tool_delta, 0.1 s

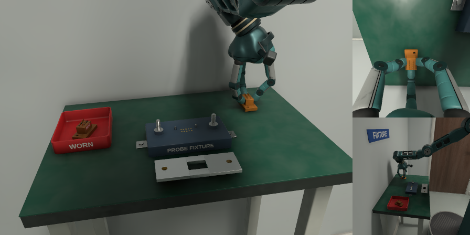R 159 296 637, 0 100 0, -94 0 34, 18, tips 0 -18 152, 16 9 152, -14 8 151. Base. Camera 326, -2 48 88, 100 4 0

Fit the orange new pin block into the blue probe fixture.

R500500480500500500485t500510496i488493494m509495495 B500500500
